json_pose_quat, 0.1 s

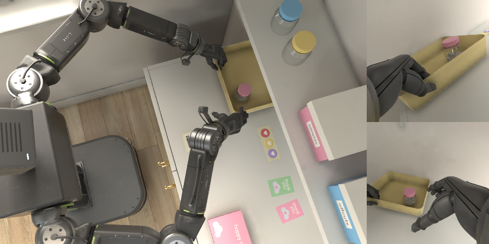R 626 9 174, 10 54 -84, 99 -15 2, 77, tips 12 -6 105, 18 84 106, 3 84 106, -11 85 103, -23 81 89. L 676 211 43, 20 -38 -90, -93 21 -30, 0, tips 14 -29 104, 17 -41 105, 3 -41 103, -10 -39 103, -23 -41 92. Camera 409 -207 1203, 7 21 -97, 96 -28 0
{"right": {"position": [0.626, 0.009, 0.174], "rotation": [0.177, -0.724, -0.629, -0.223], "gripper": 0.077, "thumb": [0.012, -0.006, 0.105], "index": [0.018, 0.084, 0.106], "middle": [0.003, 0.084, 0.106], "ring": [-0.011, 0.085, 0.103], "little": [-0.023, 0.081, 0.089]}, "left": {"position": [0.676, 0.211, 0.043], "rotation": [0.036, 0.591, -0.776, 0.220], "gripper": 0.000, "thumb": [0.014, -0.029, 0.104], "index": [0.017, -0.041, 0.105], "middle": [0.003, -0.041, 0.103], "ring": [-0.010, -0.039, 0.103], "little": [-0.023, -0.041, 0.092]}}

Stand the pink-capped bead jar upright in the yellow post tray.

{"right": {"position": [0.626, 0.010, 0.174], "rotation": [0.177, -0.724, -0.629, -0.222], "thumb": [0.013, -0.005, 0.105], "little": [-0.024, 0.084, 0.088]}, "left": {"position": [0.678, 0.213, 0.042], "rotation": [0.033, 0.590, -0.776, 0.222], "thumb": [0.010, -0.040, 0.100], "index": [0.017, -0.036, 0.103], "ring": [-0.010, -0.040, 0.102]}}
